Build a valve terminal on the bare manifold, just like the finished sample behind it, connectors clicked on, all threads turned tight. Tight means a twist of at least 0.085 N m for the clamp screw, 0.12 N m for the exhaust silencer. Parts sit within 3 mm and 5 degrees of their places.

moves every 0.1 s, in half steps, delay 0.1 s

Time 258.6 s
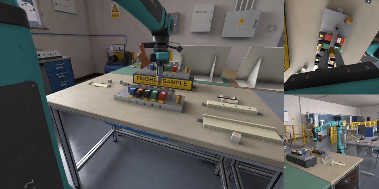C523 R519546404500600500526500403020

R355504529499408502500
R355508530499408502500
R357516528501410503500
R361526528500414503500
R377540523500424503500
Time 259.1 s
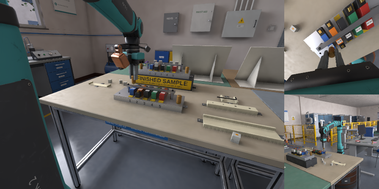C523 R487548411500600500582500443020

R399552519501438502500
R434556512501458502500
R464550507501474502500
R486532503
hold
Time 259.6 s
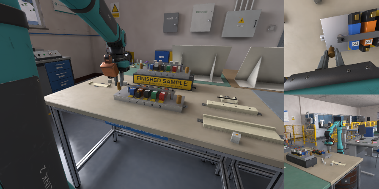C523 R473559414500600500596500472020

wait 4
R501498498
R503498497
hold
hold
hold
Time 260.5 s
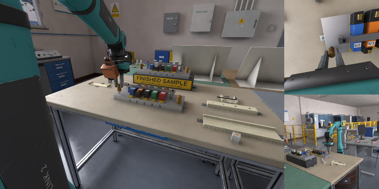C523 R473560414499600500596500472020

R499500498
R501504498501500498500
R501510498
R501510498
R499510498
R499506498
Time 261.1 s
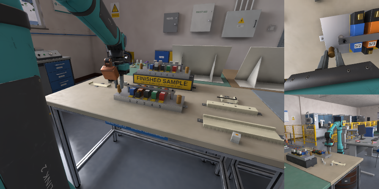C523 R473562414501600500596500472020

hold
hold
R501500498500546500500
R501500498500592500500
R501500497500628500500
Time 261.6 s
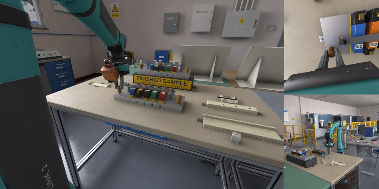C523 R473562414500600500591500459020

R501500497500634500500
R500500497500636500500
R500500497500636500500
R500500496500636500500
R501500496500634500500
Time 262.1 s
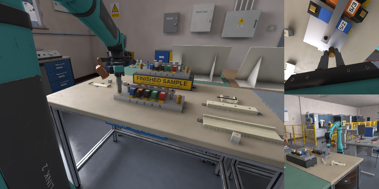C523 R473562414500600500512500401020

R500500496500634500500
R500500498500636500500
R501500497500636500500
R501500497500636500500
R500500497500634500500
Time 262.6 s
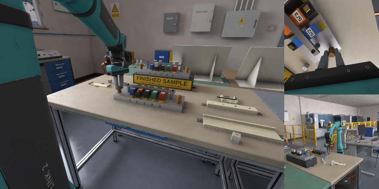C523 R473562414500600500420500439020

R499500497500636500500
R501500498500636500500
R500500498500636500500
R500500498500634500500
R501500498500634500500
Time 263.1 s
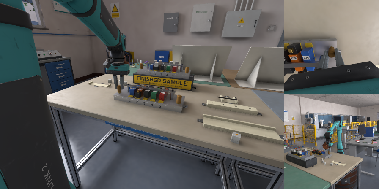C523 R473562414500600500408500538020

R501500497500636500500
R500500497500636500500
R500500497500636500500
R501500498500634500500
R500500498500634500500
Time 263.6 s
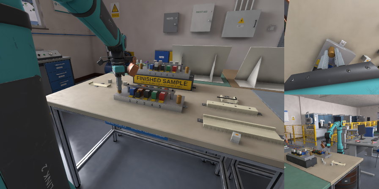C523 R473562414500600500486500599020

R500500498500636500500
R502500498500636500500
R501500497500636500500
R501498497500634500500
R500498497500628500500
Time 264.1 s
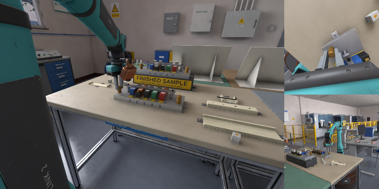C523 R473563414500600501579500562020

R502498497500588500500
R501498496500544500500
hold
hold
hold
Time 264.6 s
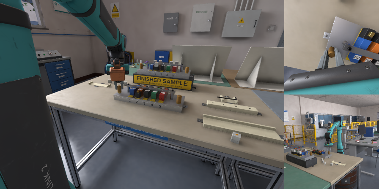C523 R473563414500600501599500516020

R501500496500498500510
R501500496500498500509
hold
hold
R500496500500476500500
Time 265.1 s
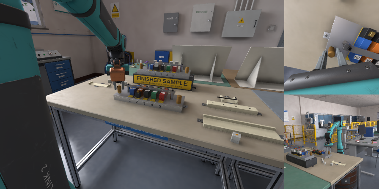C523 R473563414500600500599500517029

R500496500500432500500
R500496498500390500500
R501498498500370500500
R499498497500366500500
R500498497500366500500
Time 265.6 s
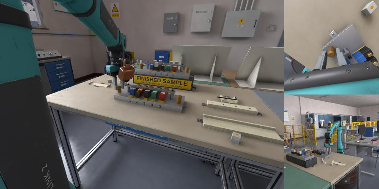C523 R473563414500600500560500580029

R500498497500364500500
R501498497500366500500
R500498498502366500500
R500498498502366500500
R500496498502366500500
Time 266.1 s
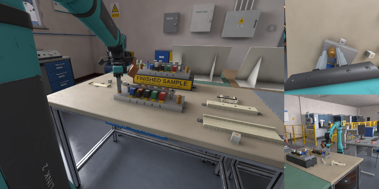C523 R473563414500600500461500592029

R501498498500366500500
R501498498500366500500
R500498497500366500500
R501496497500366500500
R499496498500366500500
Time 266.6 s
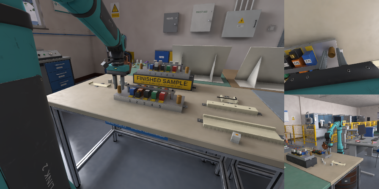C523 R473563414500600500401500513029

R500498498500366502500
R500498498500366502500
R501498498499366502500
R501498498500366500500
R501498498500366500500
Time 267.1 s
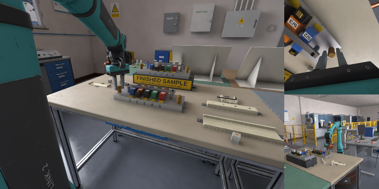C523 R473563414500600499439500421029

R502498499500366500500
R501496497500366500500
R501498498500366500500
R500498498500364500500
R500498498500364500500
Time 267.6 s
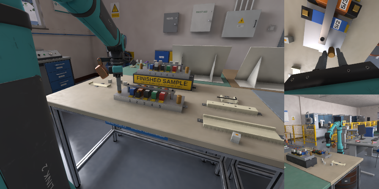C523 R473563414501600500537500407029

R501498498500366500500
R501498498500366500500
R501498499500392500500
R499496498500434500500
R499496498
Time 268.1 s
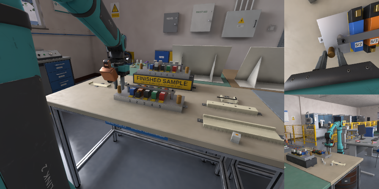C523 R473563414500600501596500471029

hold
hold
R499498498500502500470
hold
hold
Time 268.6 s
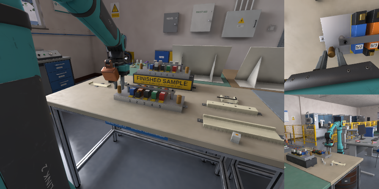C523 R473563414500600500596500473021

hold
R501498498500508500500
R501498498500546500500
R501498498500590500500
R501498497500622500500
R501498497500632500500
